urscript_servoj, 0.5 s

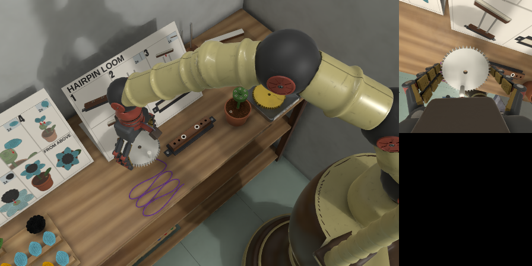R joints -45 34 25 72 1 49 13, 513 484 141, 0 0 -100, 52 -85 -1, 123. Torso joints 261. Base. Camera -13 569 1145, 42 -24 -87, -47 -88 1
servoj([-0.7827, 0.5877, 0.4286, 1.2646, 0.0092, 0.8541, 0.2286])
rq_move(18)
set_torso([0.261])
set_base([0.000, 0.000, 0.0000])

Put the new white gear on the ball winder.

servoj([-0.6141, 0.4732, 0.4518, 1.3665, 0.0028, 0.8446, 0.0228])
rq_move(33)
